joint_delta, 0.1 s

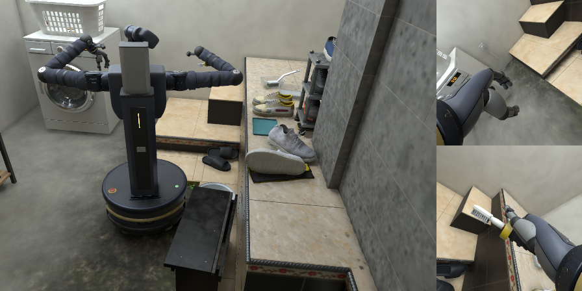R joints 83 88 -65 128 45 -92 62, 463 -477 836, 17 -32 -93, 80 -50 32, 0, tips 66 96 78, 21 45 90, 5 40 84, -11 39 79, -29 45 71. L joints 78 63 -50 117 85 -85 21, 489 241 836, 0 0 -100, -87 49 0, 50, tips 15 -14 124, 23 -79 125, 6 -79 125, -10 -40 66, -22 -39 60. Torso joints 400. Base. Camera -1679 -91 1564, 83 -18 -53, -18 -98 6

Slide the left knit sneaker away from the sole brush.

R503420518473544490512500t498499502i500498494m500500494r500500495l500500498 L500500500500501500500499t500499500i500500500m500500500r500500500l500500500
